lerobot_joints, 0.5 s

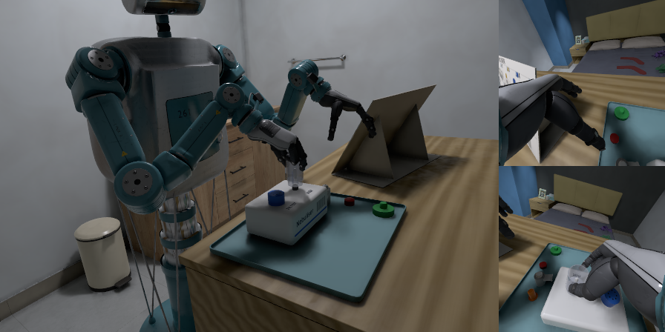R joints 42 18 -54 126 10 -97 87, 447 -8 149, 12 45 -89, 96 -26 0, 20, tips 15 23 124, 14 71 125, 7 45 63. L joints 35 17 -20 122 6 -102 70, 535 181 185, 28 -37 -88, -79 -61 0, 96, tips 15 12 123, 21 -106 124, 4 -106 125. Torso joints 322. Base. Camera 783 -711 406, -53 79 -31, 84 53 -8
{"right_j1.pos": 42.1, "right_j2.pos": 17.5, "right_j3.pos": -53.7, "right_j4.pos": 125.7, "right_j5.pos": 10.2, "right_j6.pos": -97.3, "right_j7.pos": 87.2, "right_grip.pos": 21, "right_thumb_x.pos": 15.0, "right_thumb_y.pos": 22.7, "right_thumb_z.pos": 123.9, "right_index_x.pos": 14.4, "right_index_y.pos": 71.0, "right_index_z.pos": 124.6, "right_middle_x.pos": 6.6, "right_middle_y.pos": 44.8, "right_middle_z.pos": 63.1, "left_j1.pos": 34.9, "left_j2.pos": 16.7, "left_j3.pos": -19.9, "left_j4.pos": 121.5, "left_j5.pos": 5.9, "left_j6.pos": -101.5, "left_j7.pos": 70.4, "left_grip.pos": 100, "left_thumb_x.pos": 15.2, "left_thumb_y.pos": 12.0, "left_thumb_z.pos": 123.1, "left_index_x.pos": 21.2, "left_index_y.pos": -105.6, "left_index_z.pos": 124.2, "left_middle_x.pos": 4.1, "left_middle_y.pos": -106.2, "left_middle_z.pos": 125.3, "t1.pos": 322.2, "forward.pos": 0.0, "left.pos": 0.0, "turn_left.pos": 0.0}

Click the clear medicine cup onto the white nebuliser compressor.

{"right_j1.pos": 39.6, "right_j2.pos": 18.8, "right_j3.pos": -54.4, "right_j4.pos": 124.6, "right_j5.pos": 8.5, "right_j6.pos": -93.5, "right_j7.pos": 87.5, "right_grip.pos": 5, "right_thumb_x.pos": 20.3, "right_thumb_y.pos": 65.5, "right_thumb_z.pos": 105.1, "right_index_x.pos": 22.9, "right_index_y.pos": 28.1, "right_index_z.pos": 104.0, "right_middle_x.pos": 6.6, "right_middle_y.pos": 44.9, "right_middle_z.pos": 63.1, "left_j1.pos": 35.0, "left_j2.pos": 16.7, "left_j3.pos": -19.9, "left_j4.pos": 121.3, "left_j5.pos": 5.9, "left_j6.pos": -101.4, "left_j7.pos": 70.4, "left_grip.pos": 100, "left_thumb_x.pos": 15.1, "left_thumb_y.pos": 11.9, "left_thumb_z.pos": 123.1, "left_index_x.pos": 21.2, "left_index_y.pos": -105.6, "left_index_z.pos": 124.3, "left_middle_x.pos": 4.1, "left_middle_y.pos": -106.1, "left_middle_z.pos": 125.3, "t1.pos": 322.2, "forward.pos": 0.0, "left.pos": 0.1, "turn_left.pos": 0.0}
